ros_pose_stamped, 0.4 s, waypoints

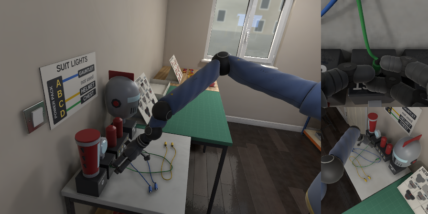R 932 -148 53, 61 15 -78, -13 99 9, 0, tips 0 -11 158, 15 17 163, -15 -2 157. Base. Camera 565 514 707, 23 -88 -41, -95 -29 8
pose: {position: {x: 0.9325, y: -0.1482, z: 0.0534}, orientation: {x: -0.047, y: 0.942, z: 0.063, w: 0.326}}
gripper: {position: 0.0000}
thumb: {thumb_x: 0.0000, thumb_y: -0.0111, thumb_z: 0.1579}
index: {index_x: 0.0152, index_y: 0.0165, index_z: 0.1631}
middle: {middle_x: -0.0152, middle_y: -0.0015, middle_z: 0.1569}
base: {forward: 0.0000, left: 0.0000, turn_left: 0.000}

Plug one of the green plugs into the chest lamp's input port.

pose: {position: {x: 0.9417, y: -0.1480, z: 0.0552}, orientation: {x: -0.047, y: 0.927, z: 0.067, w: 0.365}}
thumb: {thumb_x: 0.0000, thumb_y: 0.0065, thumb_z: 0.1459}
index: {index_x: 0.0152, index_y: -0.0050, index_z: 0.1501}
middle: {middle_x: -0.0152, middle_y: -0.0108, middle_z: 0.1508}
base: {forward: 0.0000, left: 0.0001, turn_left: 0.000}
